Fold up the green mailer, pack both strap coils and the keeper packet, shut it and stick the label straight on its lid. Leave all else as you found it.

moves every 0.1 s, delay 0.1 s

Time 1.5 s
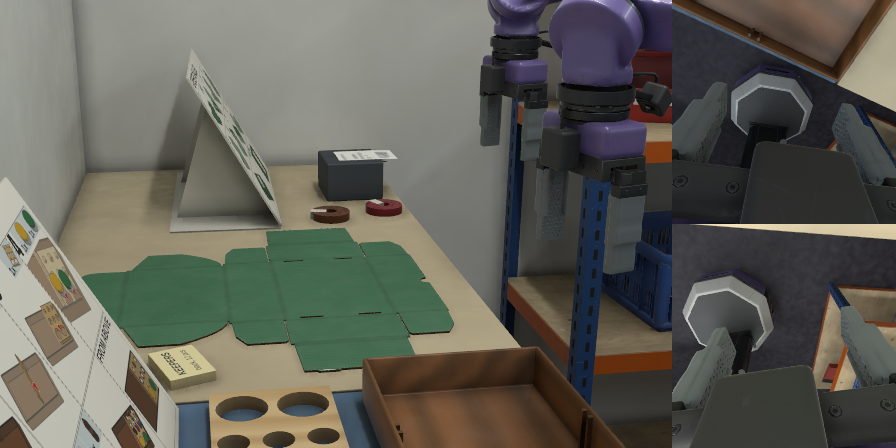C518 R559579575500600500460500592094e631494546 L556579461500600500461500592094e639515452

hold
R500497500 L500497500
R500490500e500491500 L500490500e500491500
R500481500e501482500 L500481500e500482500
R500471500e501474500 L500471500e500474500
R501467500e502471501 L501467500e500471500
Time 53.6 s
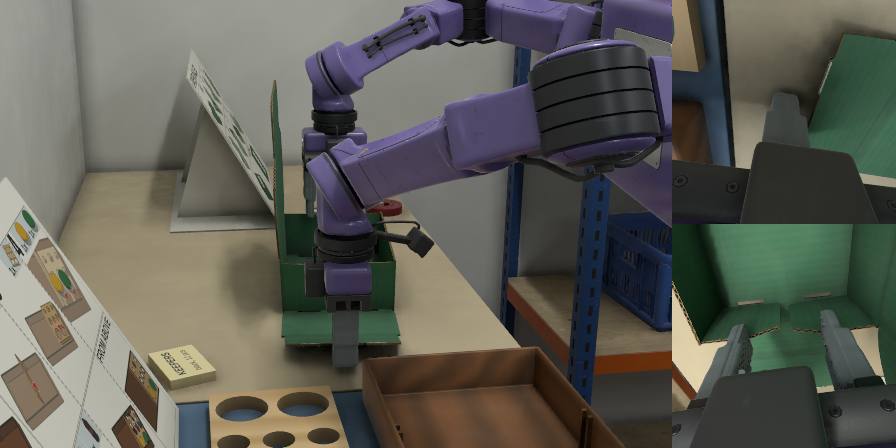C518 R495609595499600500401499488062e554536653 L499625495500600500493500600000e548538435

L499502509499503500500
L498502511499504500500
L498500511
L498492509500501500500
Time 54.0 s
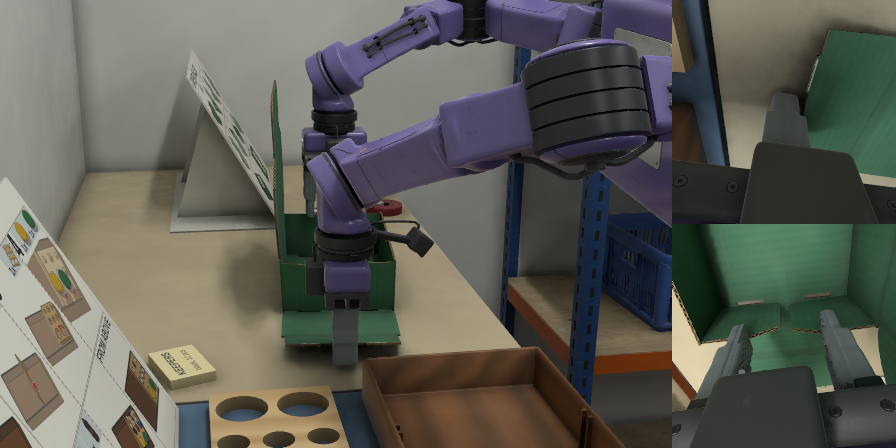C518 R495609595499600500401499488062e554536653 L499625498500600500496500600000e547538437

L499481509
L499470513503500500500e502489499
L499463517505500500510
L498463523508500500508
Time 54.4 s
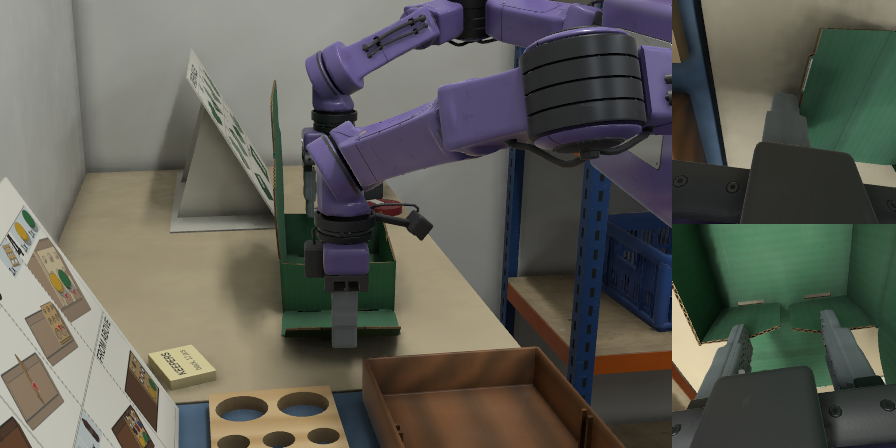C518 R495609595499600500401499488062e554536653 L499619501500600501496499600000e546536438

L498467528510500500513
L498474531513500500500
L498480533516500500523e501505497
L498488533519500501500
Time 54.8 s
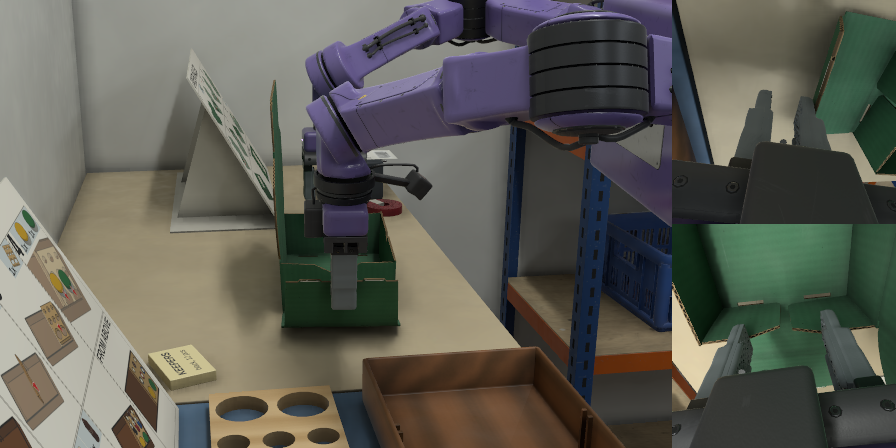C518 R495609595499600500401499489062e554535653 L499609509500599511496489599036e547532438

L497493532519500501522
L497499533519500501500
L497502535518500500518
L497505538515500500500e495517505
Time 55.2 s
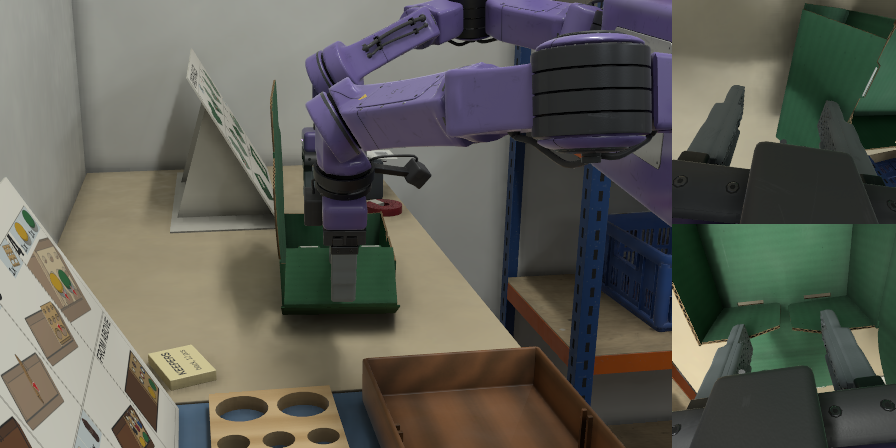C518 R495609595499600500401499488062e554535653 L498607519499595531497469595080e547536436

L498507540512500500508e491516512
L498509539508500500500e489515516
L498509537
L498506535502500500500
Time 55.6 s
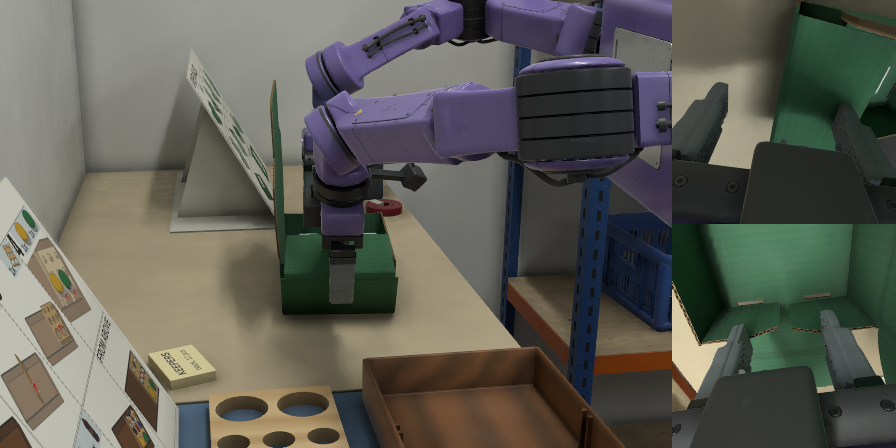C518 R495609595499600500401499488062e554536653 L498608530499590543497457590092e545541439

L499504533500500500488
L499502529498500500500
L499502524496500500485
L499505518494500500500
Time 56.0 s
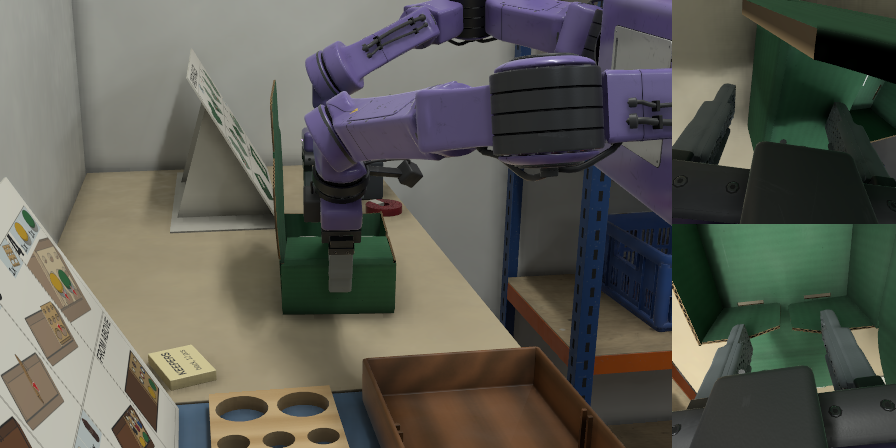C518 R495609595499600500401499488062e553535653 L497609540498590543497457590067e541541446

L499509511492500500493
L498513506490499501500e493496521
L496515501488499504497e494494520
L493516499487497510500e495490519
